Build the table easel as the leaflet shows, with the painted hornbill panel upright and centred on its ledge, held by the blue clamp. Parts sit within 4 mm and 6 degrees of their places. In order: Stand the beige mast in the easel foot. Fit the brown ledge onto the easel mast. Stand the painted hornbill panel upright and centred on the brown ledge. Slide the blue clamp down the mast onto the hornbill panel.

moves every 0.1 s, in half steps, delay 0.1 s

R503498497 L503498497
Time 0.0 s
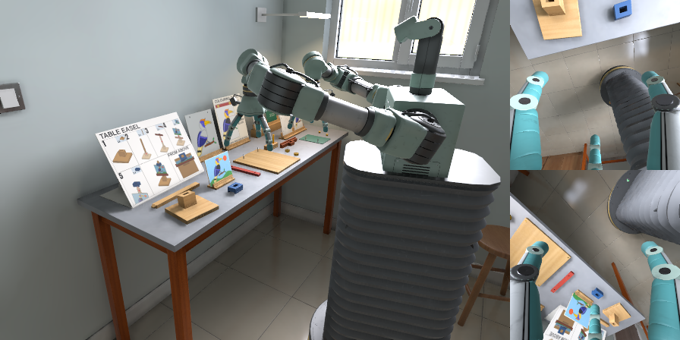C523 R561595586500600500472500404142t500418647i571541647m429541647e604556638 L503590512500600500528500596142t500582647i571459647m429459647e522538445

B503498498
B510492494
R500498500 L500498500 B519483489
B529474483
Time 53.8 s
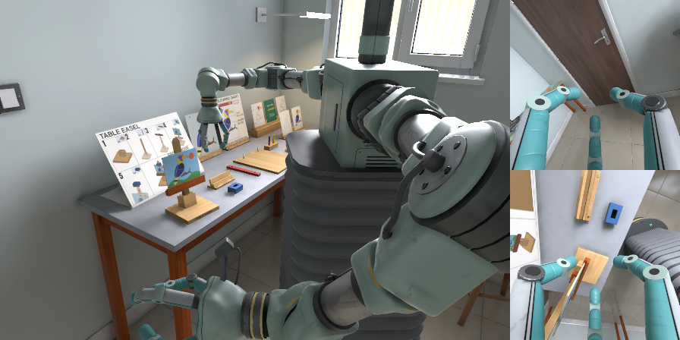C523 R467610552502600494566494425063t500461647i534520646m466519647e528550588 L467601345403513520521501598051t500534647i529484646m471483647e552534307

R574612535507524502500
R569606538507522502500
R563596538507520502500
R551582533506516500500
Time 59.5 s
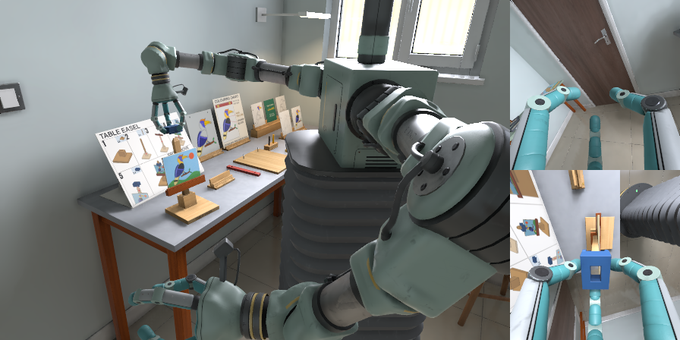C523 R433586533515598488532484406042t500471647i526516646m476514646e492537558 L467601345403513520521501598051t500534647i529484646m471483647e552534307

R510540499
R509538498
R509540498
R509544495
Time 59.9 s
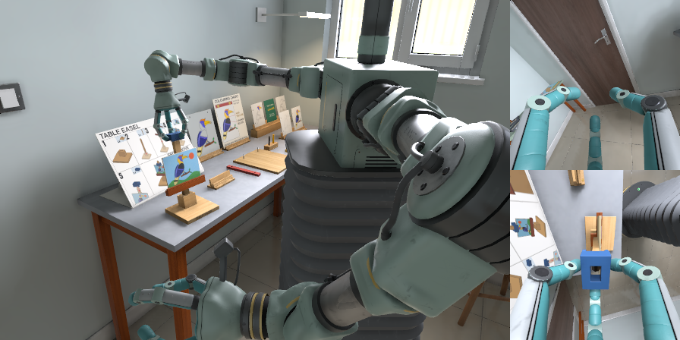C523 R434593533514598487533483407042t500471647i526516646m476514646e493542560 L467601345403513520521501598051t500534647i529484646m471483647e552534307

R509546495
R509544495
R509540498
R509532498t500507498i493494498m505498499
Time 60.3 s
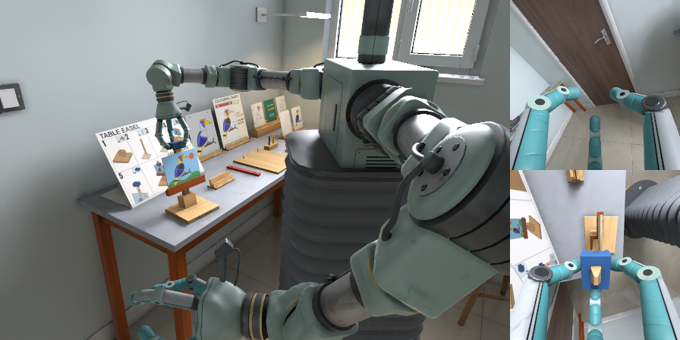C523 R435601532514598487533483407042t500471647i526516646m476514646e494547561 L467601345403513520521501598051t500534647i529484646m471483647e552534307

R506522497
hold
hold
hold
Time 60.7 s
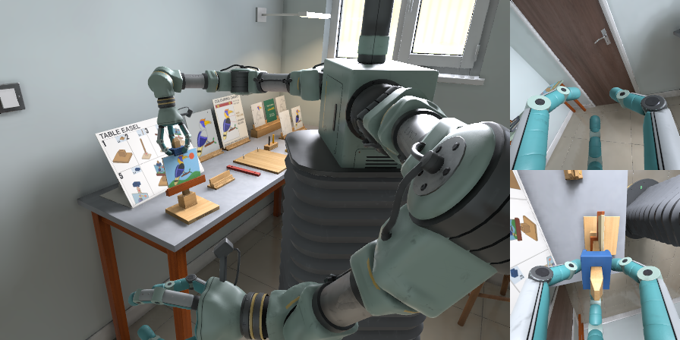C523 R436605531514598487533483407042t500472647i527516647m477515646e495549561 L467601345403513520521501598051t500534647i529484646m471483647e552534307

R503502503
hold
R503502503
Rt500503499i496496499m502498499
Rt500499500i500499500m500499500
Rt500498500i501501500m499501500
Rt500497500i502501500m497502500
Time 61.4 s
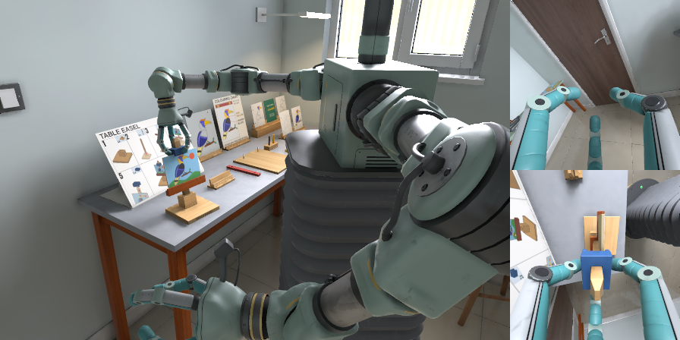C523 R436605531514598487533483407043t500471647i527517647m477514646e495549561 L467601345403513520521501598051t500534647i529484646m471483647e552534307

Rt500496500i503501500m496503500
Rt500495500i505502500m494503500
Rt500496500
Ri502500500
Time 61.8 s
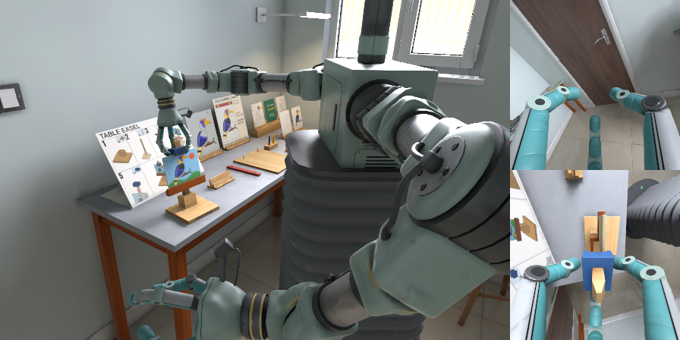C523 R436606531514598487533483407053t500466647i531519647m472517646e495550561 L467601345403513520521501598051t500534647i529484646m471483647e552534307

R501492501t500495500i503501500m495502501
R501486501i502500500
R498470504m496501500
R497450505
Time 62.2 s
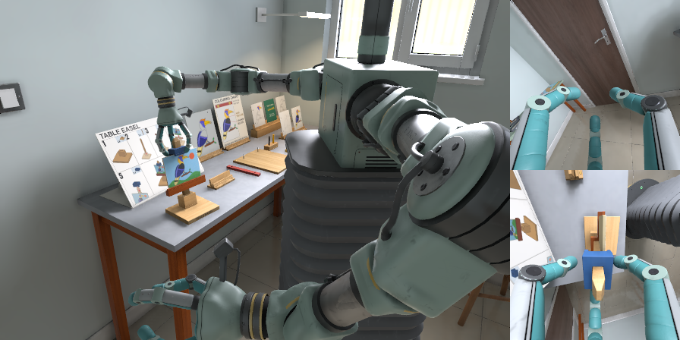C523 R435605531514598487533483407062t500461647i534520647m467519647e495549561 L467601345403513520521501598051t500534647i529484646m471483647e552534307

R495424507
R497402505
R500390503
R501388501
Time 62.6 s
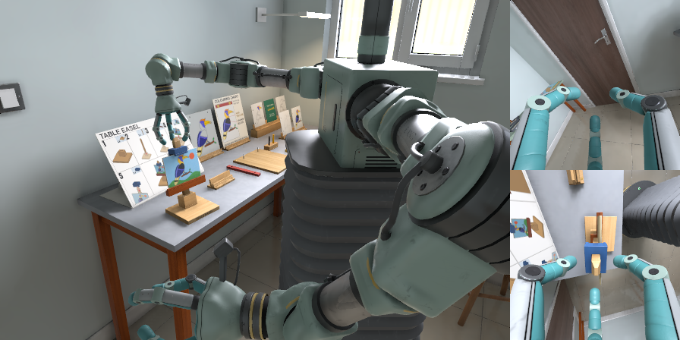C523 R434592532514598487533483407063t500461647i534520647m466519647e494543561 L467601345403513520521501598051t500534647i529484646m471483647e552534307

R503400500
R503414500
R503434500
R504454502
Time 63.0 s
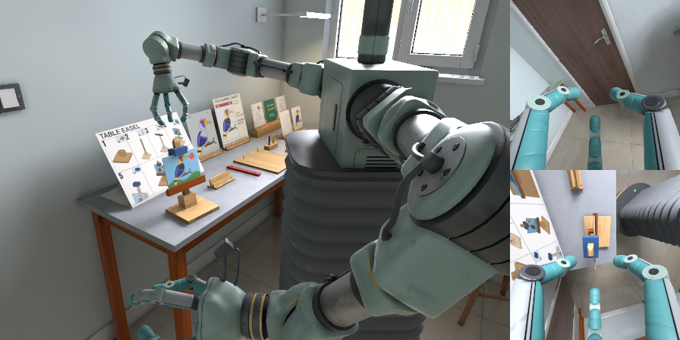C523 R434576532514598487533483407063t500461647i534520647m466519647e493532559 L467601345403513520521501598051t500534647i529484646m471483647e552534307

R504472502
hold
hold
hold
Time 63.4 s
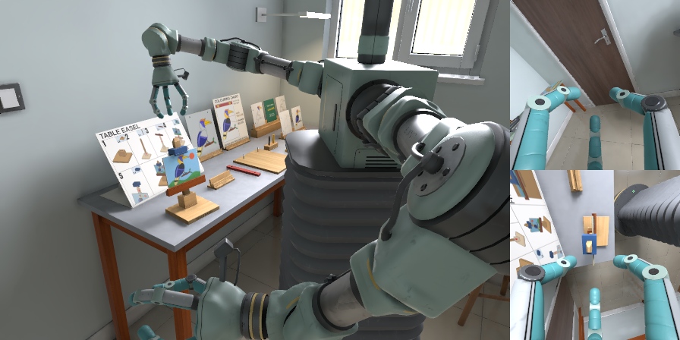C523 R434572532514598487533483407063t500461647i534520647m466519647e493528558 L467601345403513520521501598051t500534647i529484646m471483647e552534307

hold
hold
hold
hold
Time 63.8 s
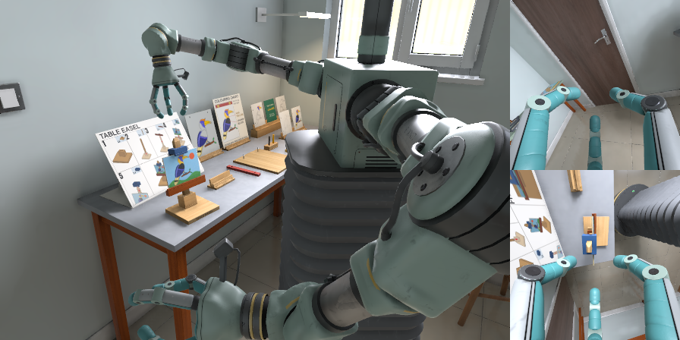C523 R434572532514598487533483407063t500461647i534520647m466519647e493528558 L467601345403513520521501598051t500534647i529484646m471483647e552534307

hold
hold
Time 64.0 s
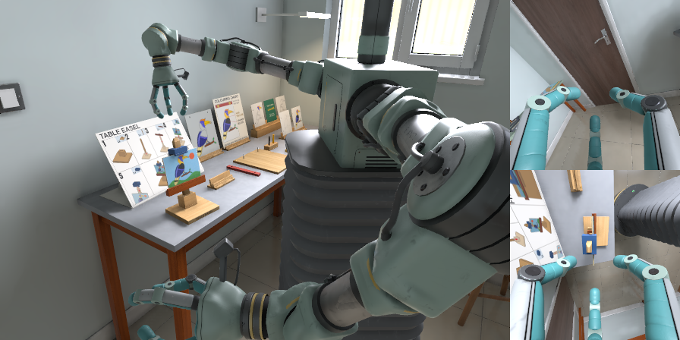C523 R434572532514598487533483407063t500461647i534520647m466519647e493528558 L467601345403513520521501598051t500534647i529484646m471483647e552534307

hold
hold
hold
hold
R503498500
done
